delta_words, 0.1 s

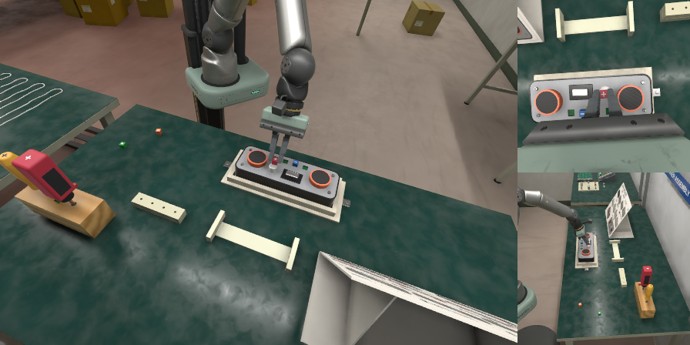R 76 449 446, -13 92 -36, -94 0 33, 14. Base. Camera 550, 5 76 65, 100 -6 0

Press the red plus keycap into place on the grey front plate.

R right 7 down 8 away 37 cw 1 close 14 B500500500
